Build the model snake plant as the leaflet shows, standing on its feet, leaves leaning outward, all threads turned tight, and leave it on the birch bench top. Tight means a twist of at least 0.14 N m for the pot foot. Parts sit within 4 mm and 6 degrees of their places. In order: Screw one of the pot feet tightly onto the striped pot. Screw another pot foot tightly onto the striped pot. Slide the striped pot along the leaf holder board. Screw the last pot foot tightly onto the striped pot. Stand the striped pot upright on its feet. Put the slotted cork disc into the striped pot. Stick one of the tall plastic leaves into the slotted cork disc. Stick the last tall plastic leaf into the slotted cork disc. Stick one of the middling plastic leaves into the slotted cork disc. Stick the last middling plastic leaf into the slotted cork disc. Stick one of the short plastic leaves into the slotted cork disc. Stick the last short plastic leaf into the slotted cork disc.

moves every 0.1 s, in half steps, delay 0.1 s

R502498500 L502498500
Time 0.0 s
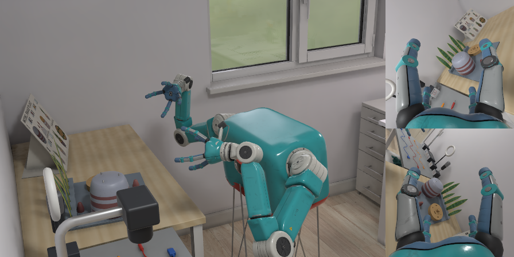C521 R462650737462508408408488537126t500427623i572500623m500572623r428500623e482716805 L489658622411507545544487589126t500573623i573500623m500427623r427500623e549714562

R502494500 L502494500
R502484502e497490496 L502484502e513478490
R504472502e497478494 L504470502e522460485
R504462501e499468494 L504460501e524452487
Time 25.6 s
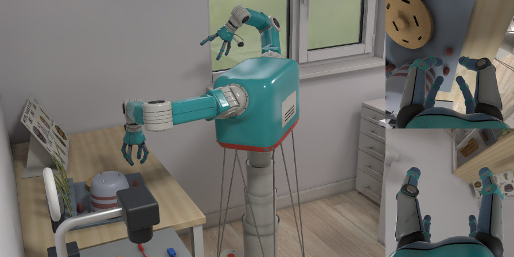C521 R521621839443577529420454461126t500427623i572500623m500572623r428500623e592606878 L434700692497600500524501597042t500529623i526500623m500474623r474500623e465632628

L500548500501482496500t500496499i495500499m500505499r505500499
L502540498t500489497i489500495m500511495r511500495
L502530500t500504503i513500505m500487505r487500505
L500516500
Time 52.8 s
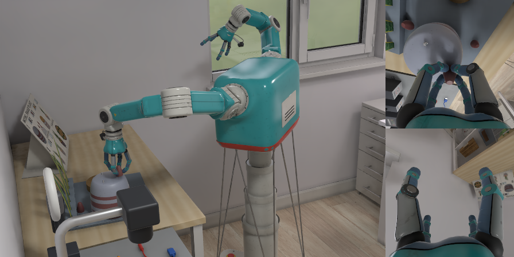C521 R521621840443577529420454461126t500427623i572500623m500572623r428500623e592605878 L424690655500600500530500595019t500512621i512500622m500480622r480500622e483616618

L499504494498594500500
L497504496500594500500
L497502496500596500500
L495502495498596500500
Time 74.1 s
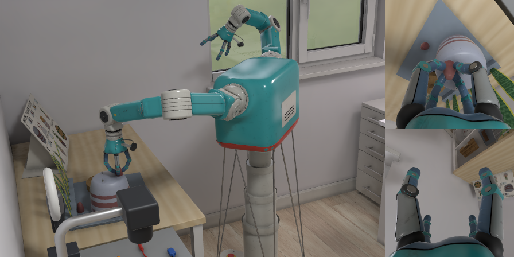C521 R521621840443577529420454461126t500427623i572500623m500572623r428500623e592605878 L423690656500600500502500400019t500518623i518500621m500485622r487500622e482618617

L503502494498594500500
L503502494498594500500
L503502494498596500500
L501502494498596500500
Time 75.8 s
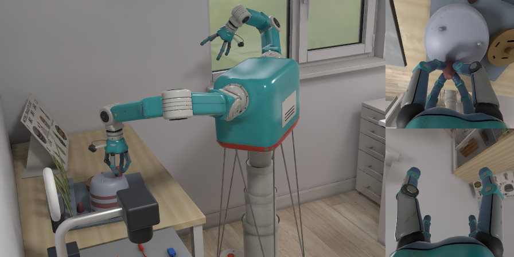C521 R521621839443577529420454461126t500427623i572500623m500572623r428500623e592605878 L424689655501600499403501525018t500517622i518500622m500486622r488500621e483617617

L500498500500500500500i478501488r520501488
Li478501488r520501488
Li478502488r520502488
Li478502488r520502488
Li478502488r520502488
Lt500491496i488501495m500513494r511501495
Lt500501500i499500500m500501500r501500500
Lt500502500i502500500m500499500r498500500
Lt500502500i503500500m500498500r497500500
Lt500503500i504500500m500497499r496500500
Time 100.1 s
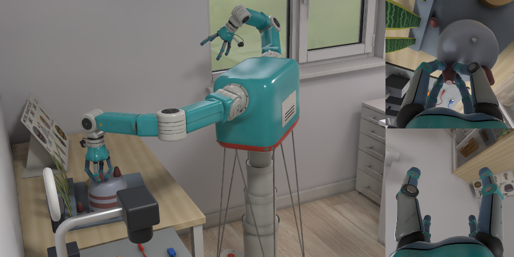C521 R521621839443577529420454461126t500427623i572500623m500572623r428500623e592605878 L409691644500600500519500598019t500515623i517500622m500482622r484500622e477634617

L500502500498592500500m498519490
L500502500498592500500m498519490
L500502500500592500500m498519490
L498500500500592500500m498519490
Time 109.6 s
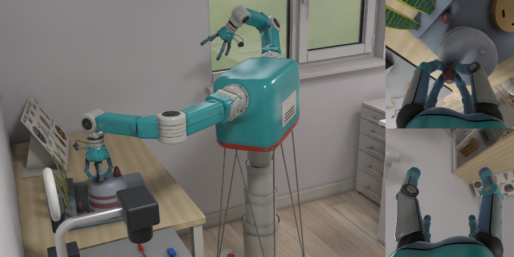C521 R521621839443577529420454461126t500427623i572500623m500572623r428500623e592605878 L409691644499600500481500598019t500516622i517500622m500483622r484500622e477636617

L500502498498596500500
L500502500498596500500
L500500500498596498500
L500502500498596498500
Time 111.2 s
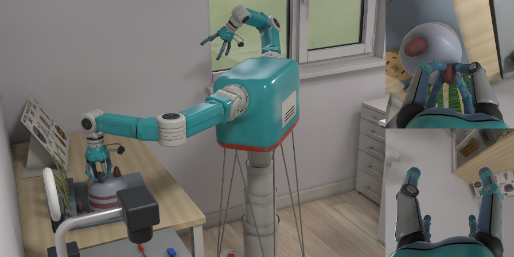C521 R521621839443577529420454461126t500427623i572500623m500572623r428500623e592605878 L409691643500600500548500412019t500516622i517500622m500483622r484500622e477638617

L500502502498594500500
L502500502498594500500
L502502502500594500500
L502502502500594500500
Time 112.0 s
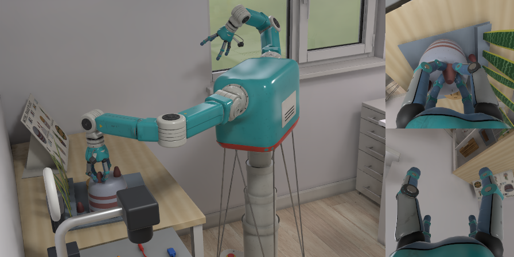C521 R521621839443577529420454461126t500427623i572500623m500572623r428500623e592605878 L409691643500600500421500439019t500516622i517500622m500483622r484500622e477639617

L502500500500594500500
L502500500498590500500
L502500500498558500500
L502500500500522498500
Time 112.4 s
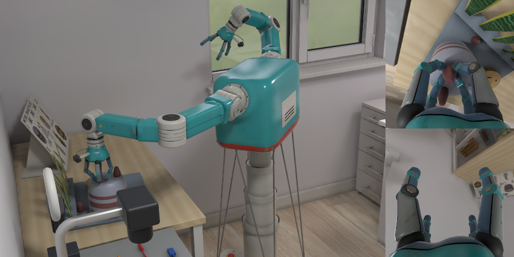C521 R521621839443577529420454461126t500427623i572500623m500572623r428500623e592605878 L409691643499600500400499501019t500516622i517500622m500483622r484500622e477639617

hold
L502500500500500500500
hold
Lt500487493i482499491m500519490r519499489
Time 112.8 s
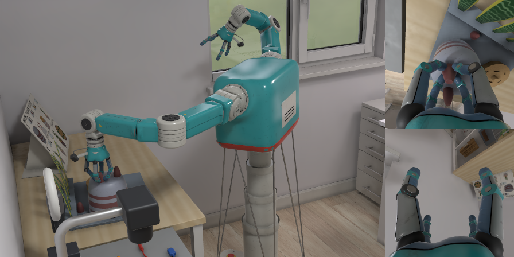C521 R521621839443577529420454461126t500427623i572500623m500572623r428500623e592605878 L409691643500600500400500506019t500516622i517500622m500483622r484500622e477639617

Lt500495498i493500497m500508497r508500497
Lt500501500i501500500m500499500r499500500
Lt500502500i502500500m500498500r498500500
Lt500503500i502500500m500497500r497500500
Li502500500
hold
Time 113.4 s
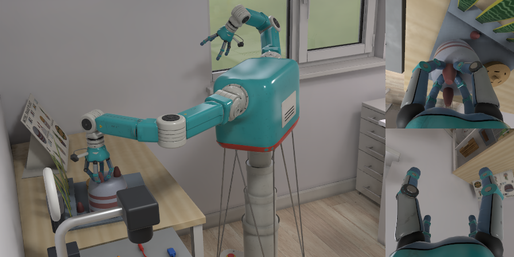C521 R521621839443577529420454461126t500427623i572500623m500572623r428500623e592605878 L409691644500600500400500505027t500520623i520500622m500480622r481500623e477639617

Lt500502500r498500500
L500496498500498500500t500502500i501500500m500499500r498500500
L500492498500486500500t500502500i501500500m500498500r498500500
L500488498500468500500i502500501m500498501
L500490500502438500500r499500501
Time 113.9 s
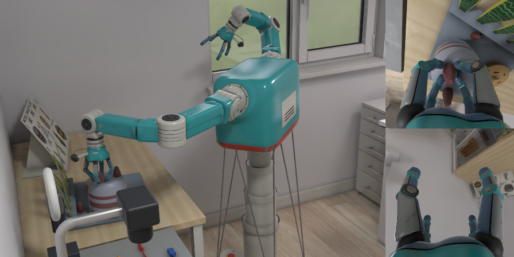C521 R521621839443577529420454461126t500427623i572500623m500572623r428500623e592605878 L409691643500600500400500498030t500522623i521500622m500478622r479500623e477639617

L500496500502410502500t500501500
L502498498502396502500r499500500
L502496498502392500500
L500496500502392500500
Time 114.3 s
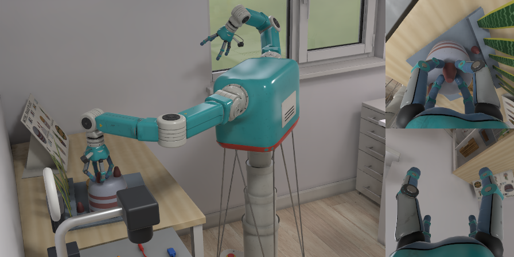C521 R521621839443577529420454461126t500427623i572500623m500572623r428500623e592605878 L409690643499600500423500436032t500523623i522500623m500477623r478500623e477638617

L500498500500390500500
L500498500500392500500
L502498500502392500500e500494500
L502498500502392500500
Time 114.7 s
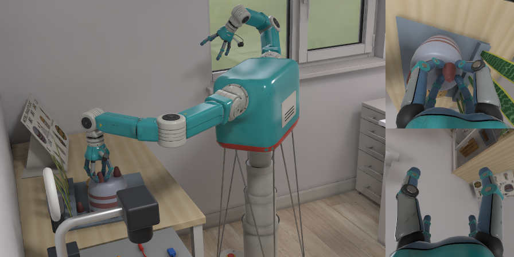C521 R521621839443577529420455461126t500427623i572500623m500572623r428500623e592605878 L409690643500600500495499400032t500523623i522500623m500477623r477500623e477638617

L500498500502392500500
L500500500502392500500
L500498498502392500500
L502498498502392500500
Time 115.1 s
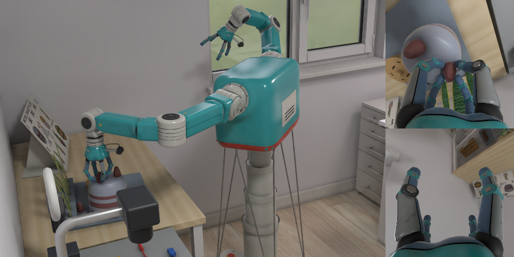C521 R521621839443577529420455461126t500427623i572500623m500572623r428500623e592605878 L409690643500600500569500428032t500523623i522500623m500477623r477500623e477638617

L502498500502392500500
L502496500502392500500
L500496500502392500500
L500498500500392500500
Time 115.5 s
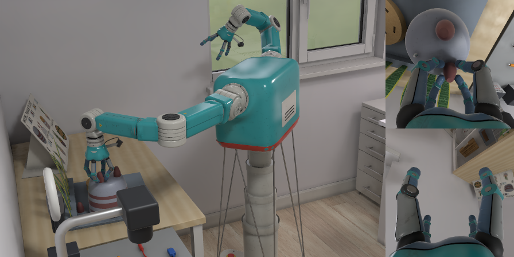C521 R521621839443577529420454461126t500427623i572500623m500572623r428500623e592605878 L409690643500600500600500501032t500523623i522500623m500477623r477500623e477638617

L500498500500392500500e502496500
L502498500502392502500
L502498498502392502500
L502498498502392500500
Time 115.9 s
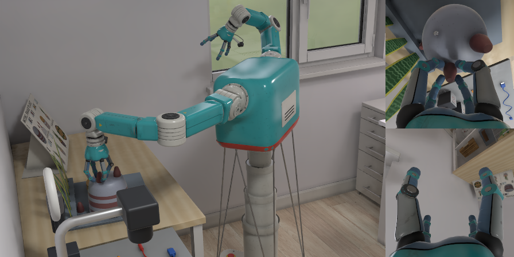C521 R521621839443577529420454461126t500427623i572500623m500572623r428500623e592605878 L409690643499600500567500574032t500523623i522500623m500477623r477500623e477637617

L500496500502392500500
L500496500502392500500
L500498498502392500500
L502498498500392500500
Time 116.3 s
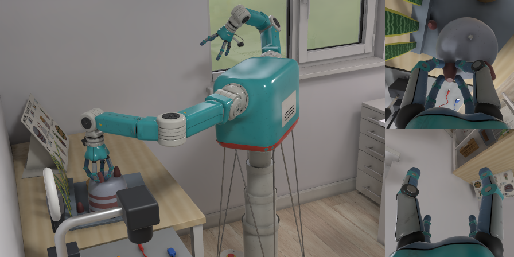C521 R521621839443577529420454461126t500427623i572500623m500572623r428500623e592605878 L409690643500600500493500600032t500523623i522500623m500477623r477500623e477638617

L502498500500398500500
L500498500502432500500
hold
L502498500500496500500
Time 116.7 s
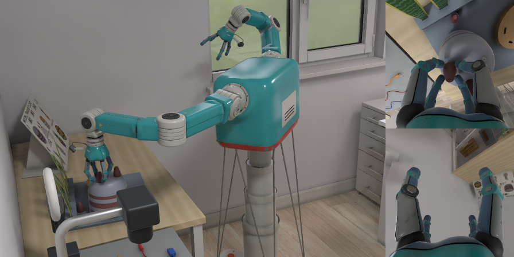C521 R521621839443577529420454461126t500427623i572500623m500572623r428500623e592605878 L409690643500600500437500578032t500523623i522500623m500477623r477500623e477638617

L502498500
Lt500497500i497500500m500504500r503500500
Lt500496500i495500500m500506500r504500500
Lt500496500i495500500r504500500
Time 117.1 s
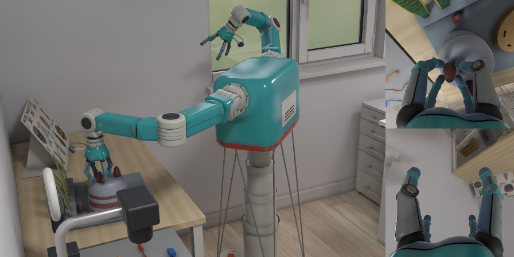C521 R521621839443577529420454461126t500427623i572500623m500572623r428500623e592605878 L409690643500600500437500578029t500521623i521500623m500479623r478500623e477638617

Lt500496500i495500500m500506500r504500500
Lt500501500i499500499m500501499r505500500
L500500500t500495497i490500495m500510495r508500496
Lt500488494i481500490m500520489r517500491
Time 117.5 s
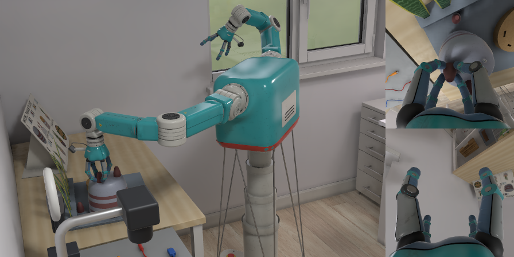C521 R521621839443577529420454461126t500427623i572500623m500572623r428500623e592605878 L409690643500600500437500578024t500519623i518500623m500482623r481500623e477638617

L500502500t500487494i480500490m500521489r518500490
Lt500489495i482500491m500519490r517500491
L502500500t500489495
L500502500r518500491
L500502500t500488494i481500490m500520489r519500490
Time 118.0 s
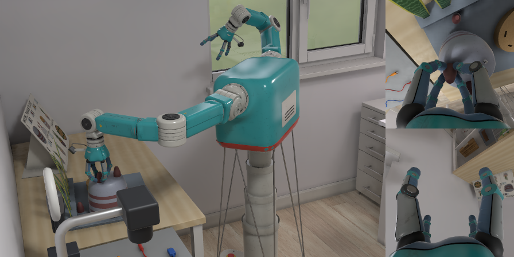C521 R521621839443577529420454461126t500427623i572500623m500572623r428500623e592605878 L409691643500600500437500578021t500517622i516500622m500483623r483500622e477638617

Lt500486493i479500488m500522488r521500488
Lt500485492i477500486m500524486r523500486
hold
L500502500t500485492
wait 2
L500500500500504500500
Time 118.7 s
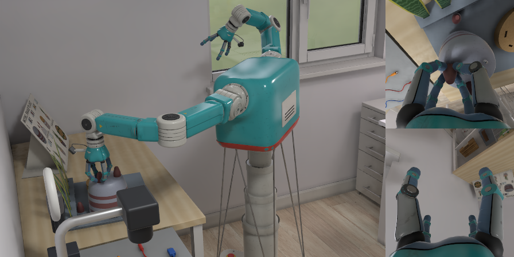C521 R521621839443577529420454461126t500427623i572500623m500572623r428500623e592605878 L409691643500600500437500578020t500517622i516500622m500484622r483500622e477638617

L500502500500536500500
L500502500500572500500
L500500500498590500500
L500502500498594500500
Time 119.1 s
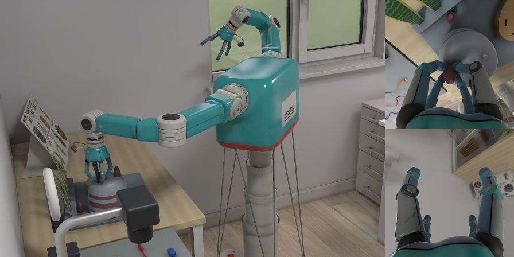C521 R521621839443577529420454461126t500427623i572500623m500572623r428500623e592605878 L409691643500600500468500595020t500517622i516500622m500484622r483500622e477638617

L502502500500594500500
L502500500500596500500
L500500500498596500500
L500502500498594500500
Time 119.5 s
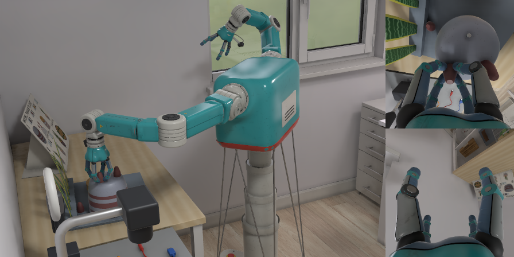C521 R521621839443577529420454461126t500427623i572500623m500572623r428500623e592605878 L409691643499600500537500593020t500517622i516500622m500484622r483500622e477639617

L502502498498594500500
L502502498498594498500
L500502498498594498500
L500500498498596500500
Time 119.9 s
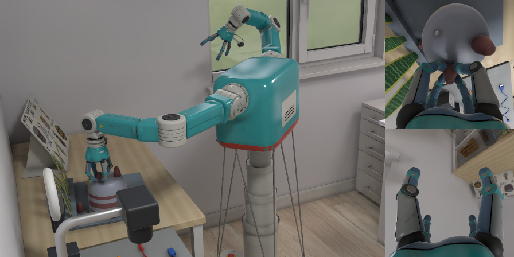C521 R521621839443577529420454461126t500427623i572500623m500572623r428500623e592605878 L409691643500600500588500547019t500517622i516500622m500484622r483500622e477639617

L500502498500596500500
L500502498498594500500
L500500498498594500500
L500502498498594500500
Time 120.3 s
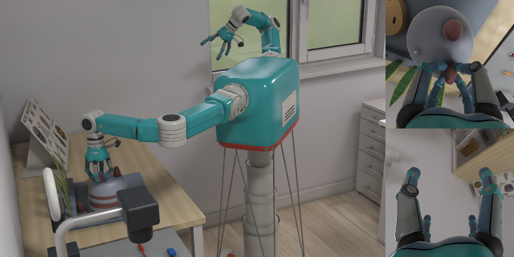C521 R521621839443577529420454461126t500427623i572500623m500572623r428500623e592605878 L409691643499600500597501477019t500517622i516500622m500484622r483500622e477639617

L500502498498594500500
L500500498498594500500
L500500498498594500500
L500502498498594500500
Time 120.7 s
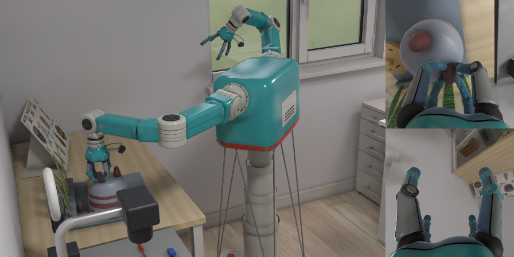C521 R521621839443577529420454461126t500427623i572500623m500572623r428500623e592605878 L409691643500600500560500420019t500517622i516500622m500484622r483500622e477639617

L500502498498594500500
L500500498498594500500
L500502498498594500500
L498502498498594500500
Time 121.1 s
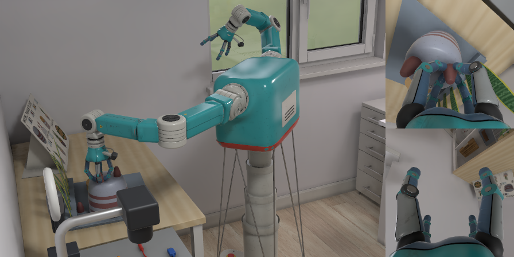C521 R521621839443577529420454461126t500427623i572500623m500572623r428500623e592605878 L409691643500600500493500400019t500517622i516500622m500484622r483500622e477639617

L498500498498594500500
L500500498498594500500
L500500500500594500500
L498500500500596500500
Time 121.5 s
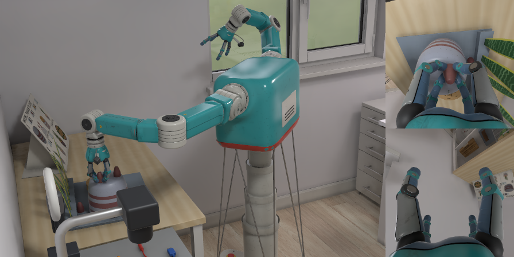C521 R521621839443577529420454461126t500427623i572500623m500572623r428500623e592605878 L409691643500600500430500428019t500517622i516500622m500484622r483500622e477639617

L498500500500596502500
L500500500498594502500
L500500500498586500500
L500500500500552500500i478501488m499523487
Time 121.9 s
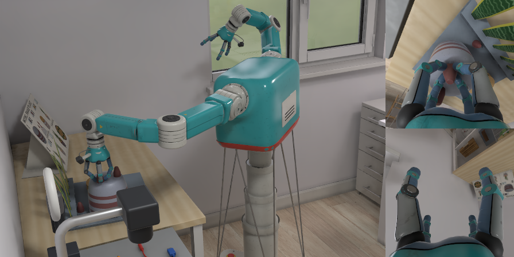C521 R521621839443577529420454461126t500427623i572500623m500572623r428500623e592605878 L409691643500600500400500490019t500517622i516500622m500484622r483500622e477639617

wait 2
Li479501488m499522488r522501488
Lt500493496i489500495m500511495r511500495
Lt500501500i500500501m500501500r500500501
Lt500502500i501500500m500499500r499500500
Lt500502500i502500500m500498500r498500500
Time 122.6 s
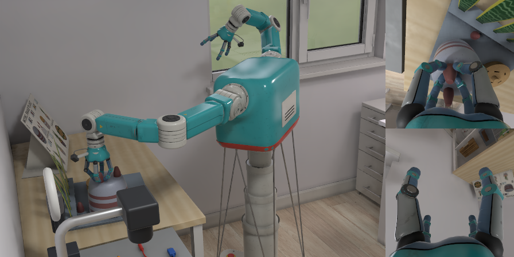C521 R521621839443577529420454461126t500427623i572500623m500572623r428500623e592605878 L409691643500600500400500505022t500518622i517500623m500483623r482500623e477639617

Lt500502500i503500499m500497500r497500499
Lt500502500
Lt500501500r499500500
Lt500501500i503500500m500497500r499500500
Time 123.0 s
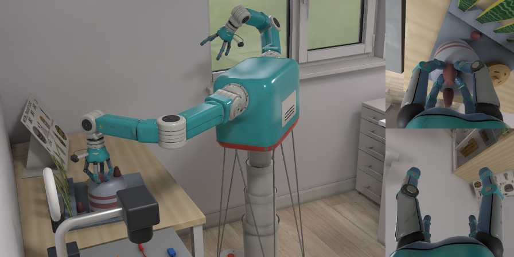C521 R521621839443577529420454461126t500427623i572500623m500572623r428500623e592605878 L409692643500600500400500505028t500521622i520500622m500480623r479500622e477640617

L500494500500490500500t500502501i503500501m500497500r498500501
L498488500500476500500
L498488500500448500500t500502501r498500501
L500494500502416500500m500499500
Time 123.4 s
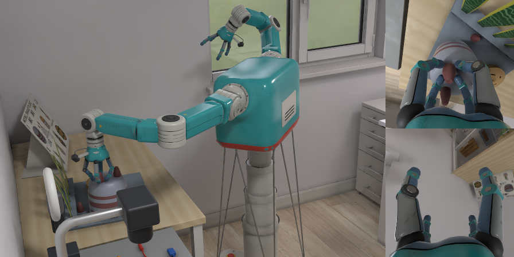C521 R521621839443577529420454461126t500427623i572500623m500572623r428500623e592605878 L409690643500600500401500484032t500523623i523500623m500477623r478500623e477639617

L502498498502398500500i501500500
L502498498500392500500
L500496500500392500500r499500500
L500498500502392500500
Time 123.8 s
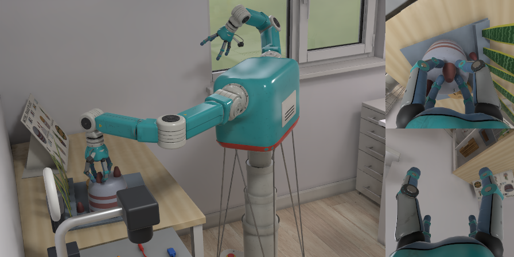C521 R521621839443577529420454461126t500427623i572500623m500572623r428500623e592605878 L409690643500600500442500419033t500523623i523500623m500477623r477500623e476640617

L500498500502392500500
L502498500502392500500
L502498500500392500500
L502498498500392500500
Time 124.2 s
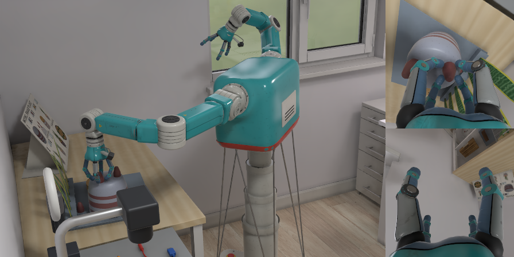C521 R521621839443577529420454461126t500427623i572500623m500572623r428500623e592605878 L409690643500600500519500402033t500523623i524500623m500477623r476500623e476640617

L500496500502392502500e498494500
L500496500502390502500
L500496498502392500500
L500498498502392500500
